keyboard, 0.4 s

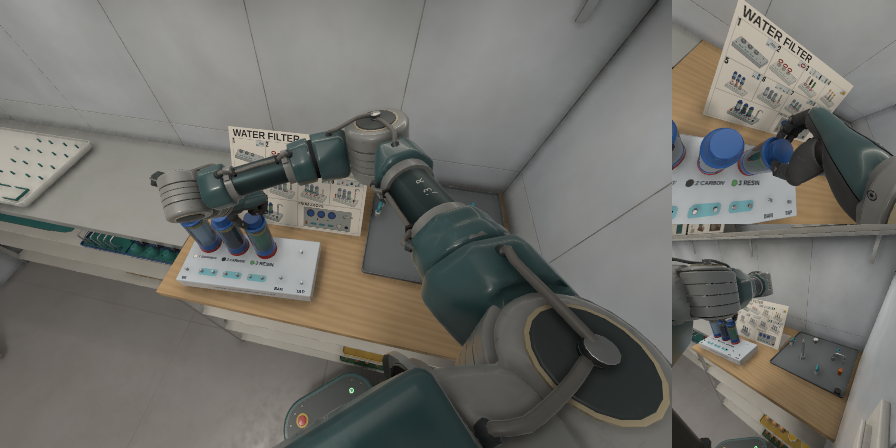R -208 525 375, 0 100 0, 47 0 88, 33, tips 15 22 124, 25 69 125, 6 72 126, -10 43 56, -22 42 51. Base. Head -27 56. Camera 739, 0 83 56, 100 0 0

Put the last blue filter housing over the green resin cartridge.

> q26 z7 thumb -1 -8 1 index 1 6 1 middle 0 6 1
